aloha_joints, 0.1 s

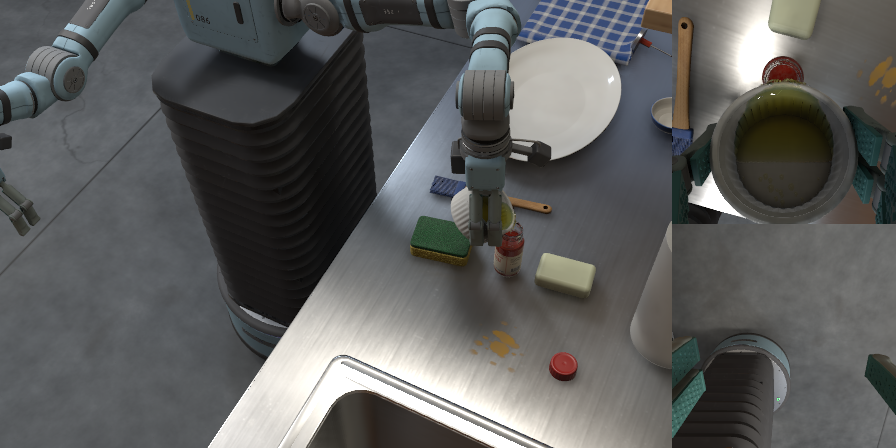R joints 70 0 46 0 -115 0, 553 -211 16, 0 0 -100, 0 -100 0, 120. L joints 1 107 72 -78 97 92, 278 605 136, -2 6 -100, 94 34 0, 87. Torso joints 289. Camera 984 843 1027, -51 -38 -77, -49 87 -10
[0.022, 1.863, 1.252, -1.367, 1.686, 1.603, 0.72, 1.213, 0.000, 0.795, 0.000, -2.009, 0.001, 1.00, 0.289]

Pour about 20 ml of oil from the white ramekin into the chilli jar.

[0.034, 1.857, 1.248, -1.369, 1.694, 1.599, 0.63, 1.212, 0.000, 0.797, 0.001, -2.010, 0.000, 1.00, 0.289]
